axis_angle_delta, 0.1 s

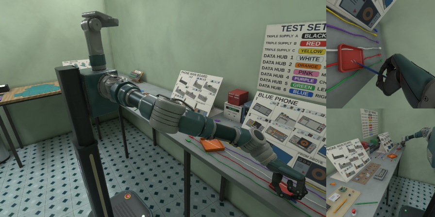R 294 -829 43, -37 -39 -84, 52 -84 16, 0, tips 18 38 106, 19 52 108, 6 45 63, -10 43 56, -22 42 51. Base. Camera -271 -901 565, 57 72 -39, 77 -64 -5

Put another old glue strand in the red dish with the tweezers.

position: -0.2 -0.1 0.0; thumb: 0.0 0.2 -0.1; index: 0.0 -0.2 -0.2; middle: 0.0 -0.1 0.4; ring: 0.0 -0.1 0.3; little: 0.1 -0.1 0.3
base: 0.0 0.0 0.0
